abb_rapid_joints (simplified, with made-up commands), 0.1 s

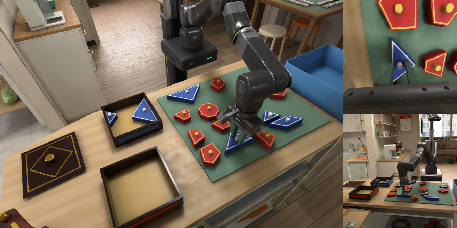R joints 13 70 31 0 79 72, 760 -231 51, -1 0 -100, -100 -8 1, 26. Torso joints 473. Base. Camera 1046 -599 616, -64 28 -72, 45 89 -6
MoveAbsJ [13.2,70.5,30.6,-0.1,79.0,72.3], v10, fine, tool0;
g_MoveTo 25.8;
Set_torso [473.2];
Set_base [0.0,0.0,0.0];

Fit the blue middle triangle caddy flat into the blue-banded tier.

MoveAbsJ [13.2,70.6,31.1,0.2,78.1,72.2], v40, fine, tool0;
Set_base [0.0,0.1,0.0];
